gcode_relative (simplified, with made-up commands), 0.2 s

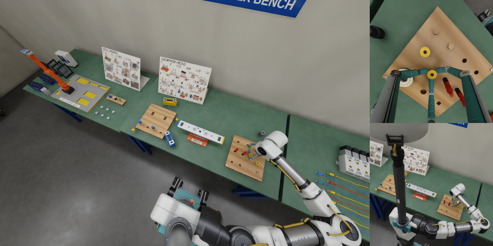R 520 -290 39, 0 1 -100, -21 98 0, 23, tips 0 -16 199, 16 10 199, -16 9 199. Base. Camera 114 17 973, 43 20 -88, 41 -91 -1

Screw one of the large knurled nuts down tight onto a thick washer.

G91 G1 X0.2 Y2.4 Z22.0 A-0.2 B-0.1 C6.2 S7.9
